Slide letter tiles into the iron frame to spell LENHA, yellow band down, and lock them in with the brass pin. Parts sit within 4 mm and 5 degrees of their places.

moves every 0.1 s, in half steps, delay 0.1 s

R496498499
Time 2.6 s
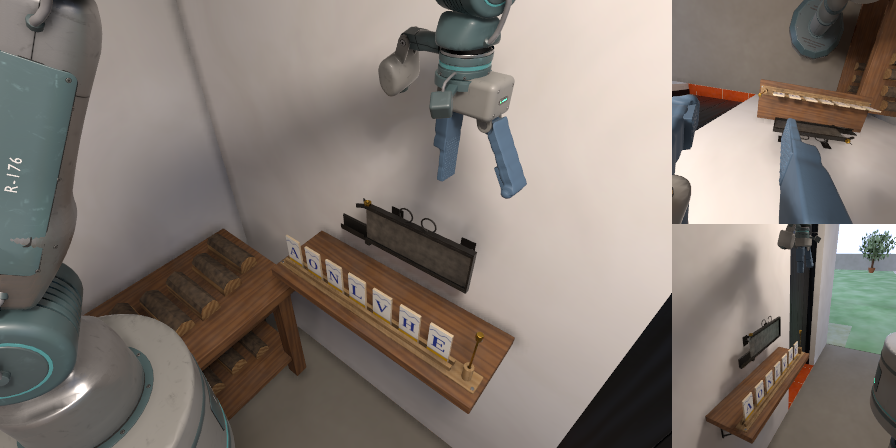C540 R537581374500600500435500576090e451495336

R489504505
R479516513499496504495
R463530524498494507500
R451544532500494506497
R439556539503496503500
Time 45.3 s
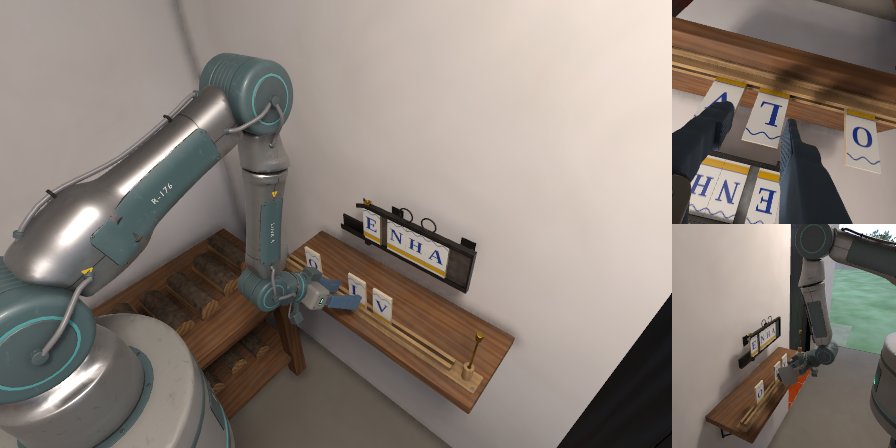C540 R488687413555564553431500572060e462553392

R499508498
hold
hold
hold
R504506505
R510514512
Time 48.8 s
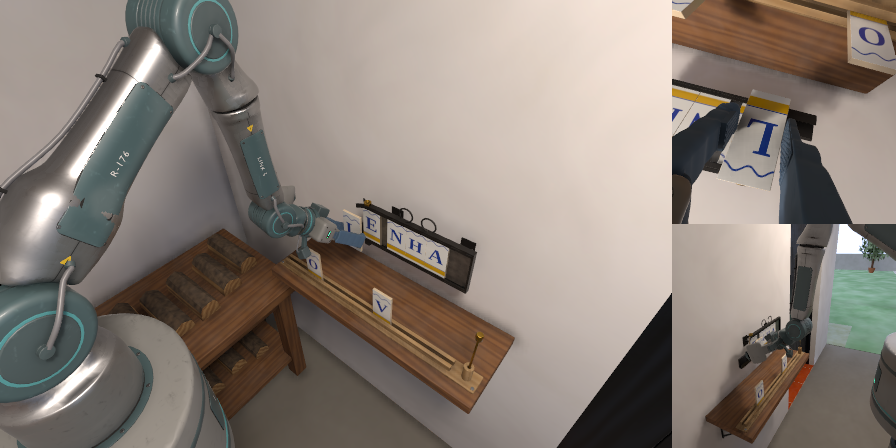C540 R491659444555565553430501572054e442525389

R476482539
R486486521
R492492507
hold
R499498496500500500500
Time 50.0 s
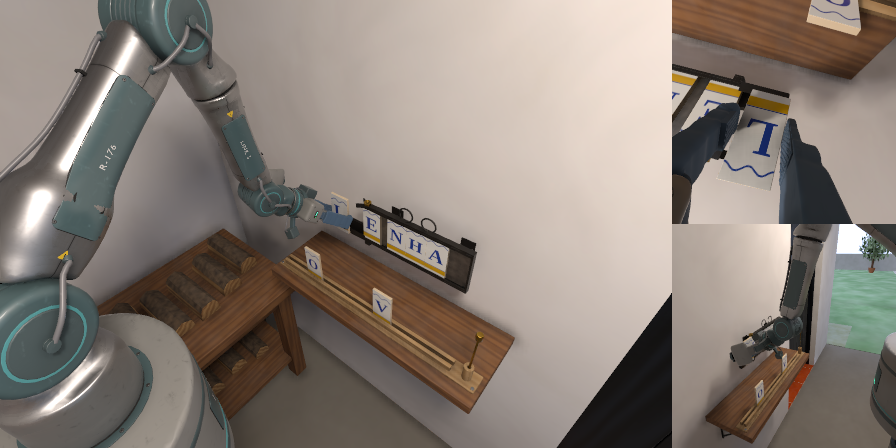C540 R488656454554565554430500571054e439525390

R526510523501500498500
R517518514501500498500
R507522502499500498500
R509516489
R520506477
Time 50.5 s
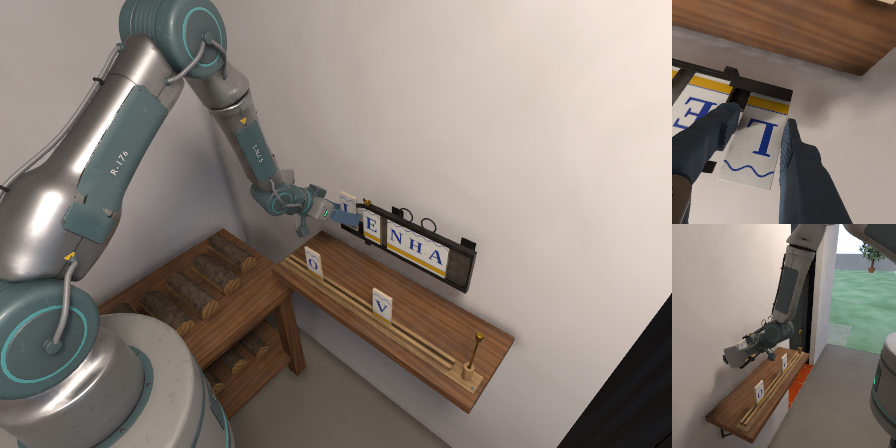C540 R492661458555564554430501571054e442531393

R530500468
R533498465
R535498464
R534498467
R529498472
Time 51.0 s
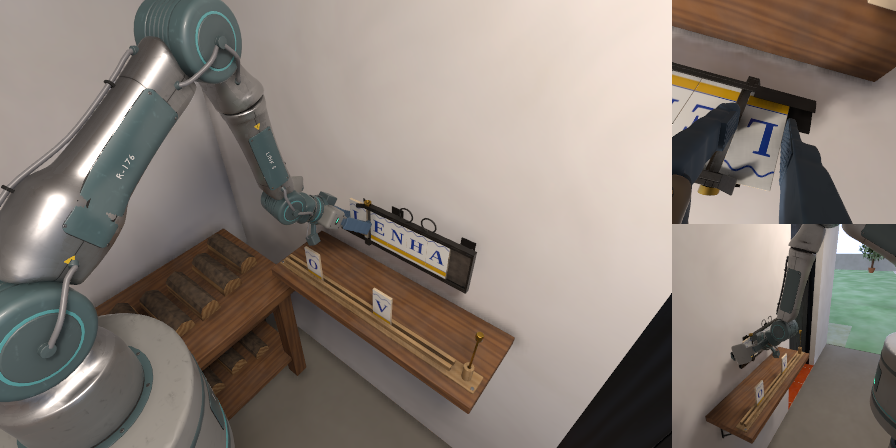C540 R500661451555564554430501571054e449530389

R521498479500500500510
R511498488500500500506
hold
hold
R499496496
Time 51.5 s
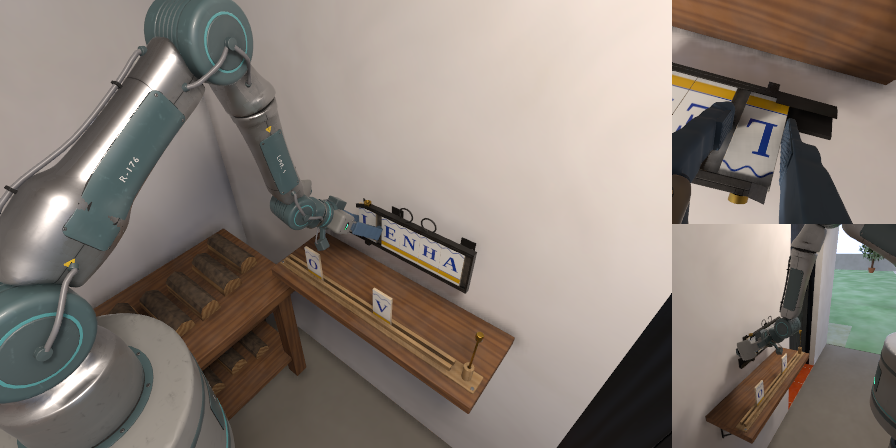C540 R504661447555564554430501571060e451530387

hold
hold
hold
R496498493500504500500
R491500490501508502500
R488502487501510502500
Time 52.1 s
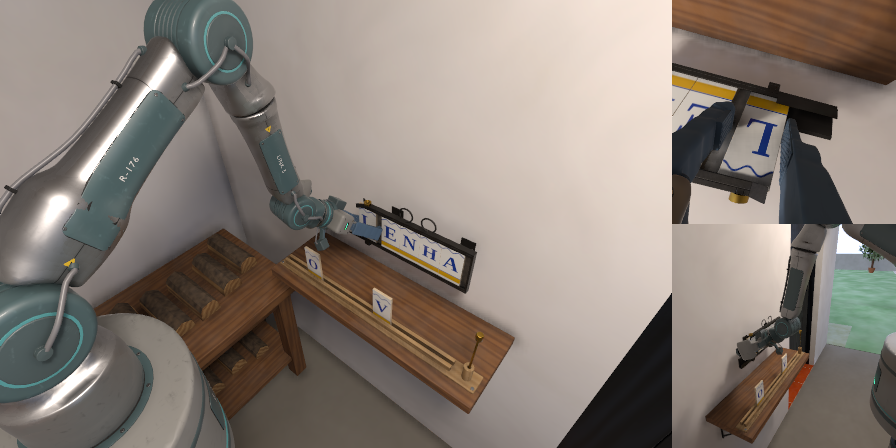C540 R504661447556564552431501573060e450530387

R492504486501510502500
R503504482
R516502478500502500500
R522500475
R520498477
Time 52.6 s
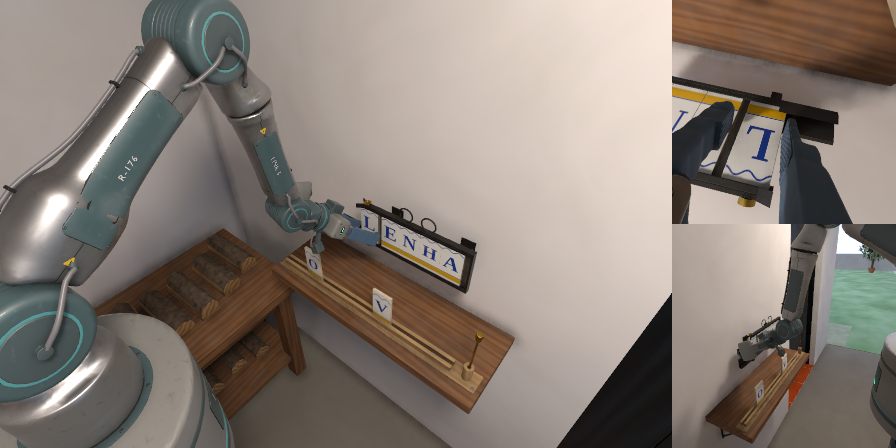C540 R505663443558564550435500576060e452530387

R516498483
R513498488
R509498489
R507496489
hold
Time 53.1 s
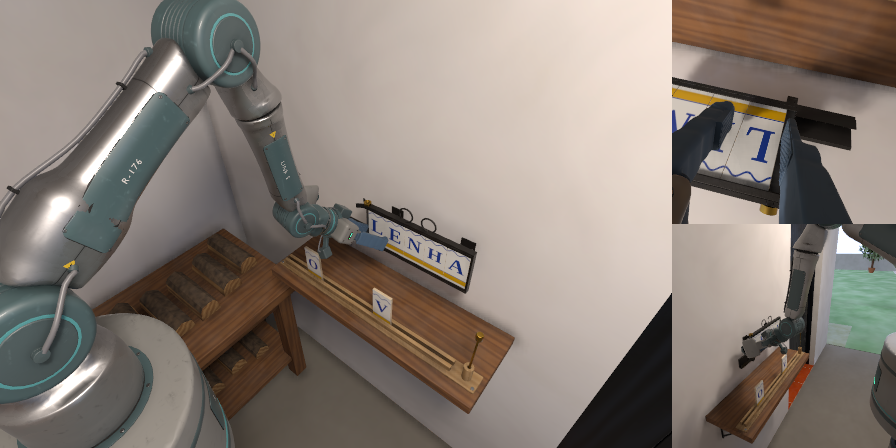C540 R508663440558564550435500576060e454530385

hold
R492494486
R483494472
R486494446
R499494429502498499495
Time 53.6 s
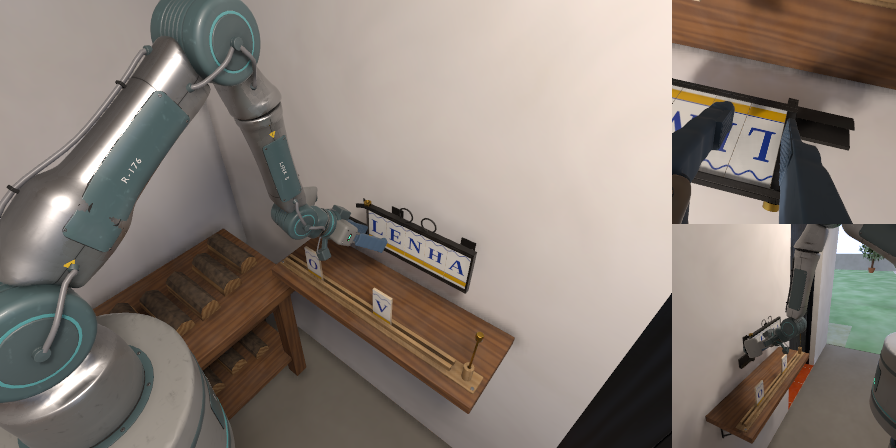C540 R506663436558564550435500576060e455528383

R523496418503496497500
R542496412503496497491
R549498408503496497500
R551496407503496497495
R549498408503496497500
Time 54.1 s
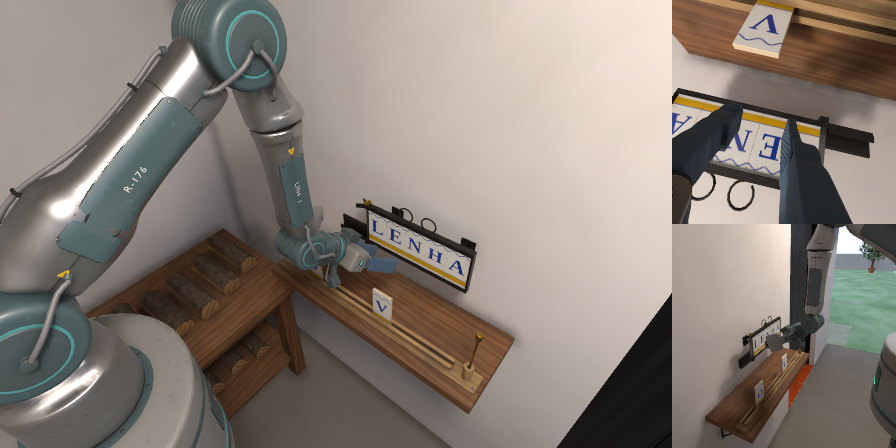C540 R515662414558562553432500574048e470528369

R550496410503496497496
R548498410501496498500
R550498410501496498496
R550498410503496497500
R548498410503496497495
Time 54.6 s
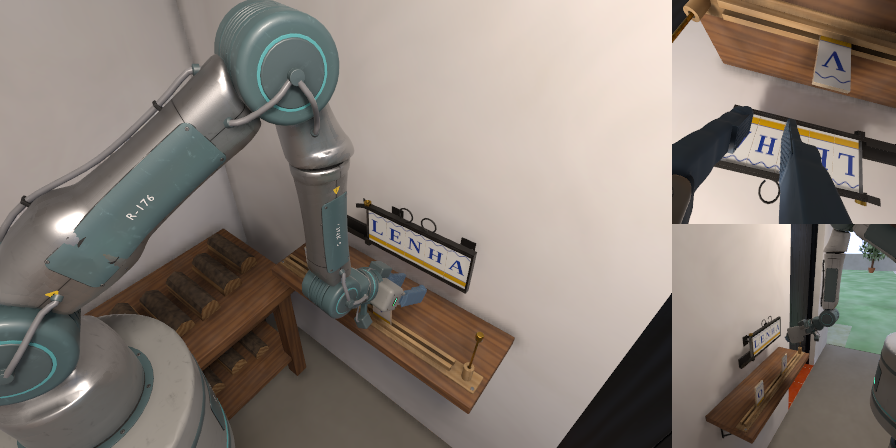C540 R529662390557559557429500571039e484530346

R548498410503496497500
R549496412501496498500
R547500415501496498500
R547506421501496498500
R542516437
